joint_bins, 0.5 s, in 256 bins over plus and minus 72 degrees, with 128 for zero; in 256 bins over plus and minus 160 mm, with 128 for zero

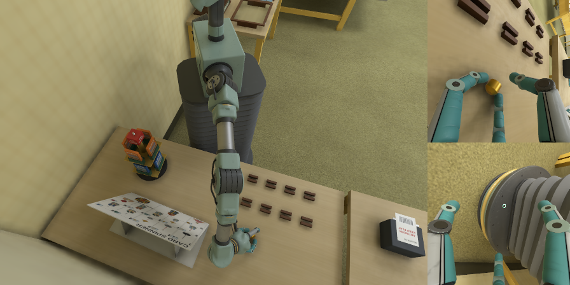R joints -20 35 -55 43 -56 33 36, -78 -313 407, -12 48 -87, 42 82 39, 142, tips 0 -82 147, 71 41 147, -71 41 147. L joints 51 80 -128 46 -82 95 123, -4 700 767, -70 -26 -67, -62 -24 74, 44, tips 0 30 147, 26 -15 147, -26 -15 147. Torso joints 367. Base. Camera 189 850 1820, -9 -53 -85, -98 19 -1

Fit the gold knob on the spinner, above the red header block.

128 128 128 128 128 128 128 255 128 128 128 128 128 128 128 128 128 127 128 128 128 129 128 128 53 128 124 128 124 130 128 134 131 128 128 128 128 128
